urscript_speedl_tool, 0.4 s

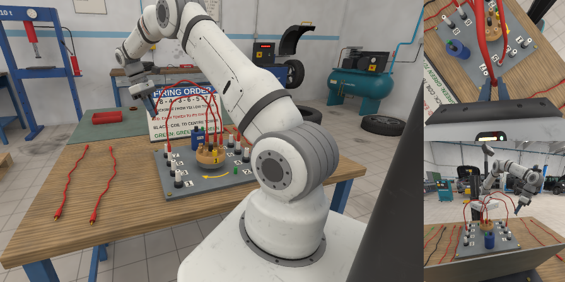R -228 247 829, 34 94 -8, -21 -1 -98, 13. Base. Camera 475, 0 40 91, 100 0 0

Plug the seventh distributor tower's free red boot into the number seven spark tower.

speedl(in_tool([-0.031, -0.073, 0.143, 0.03, 0.65, -0.05]), a=5)
rq_move(255)
set_base([0.000, 0.000, 0.000])
